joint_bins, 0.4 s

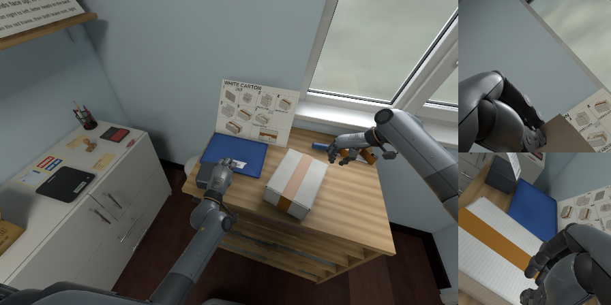R joints 42 51 -34 69 90 -70 -55, 647 -315 225, -2 -5 -100, 43 90 -5, 13, tips 17 32 123, 25 62 125, 6 61 124, -14 62 121. L joints -13 -2 -25 97 27 19 -34, 573 72 210, 89 -17 -42, -42 7 -91, 0, tips 17 -40 123, 24 -52 125, 6 -52 125, -13 -47 120. Torso joints 878. Base. Camera 128 12 781, 66 11 -74, 16 -99 0

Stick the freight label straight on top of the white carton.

128 128 128 127 128 128 128 35 128 128 128 128 128 128 128 128 128 128 128 128 154 125 111 114 180 124 81 2 128 129 128 128 128 128 128 129 127 128 128 128 129 128 128 128
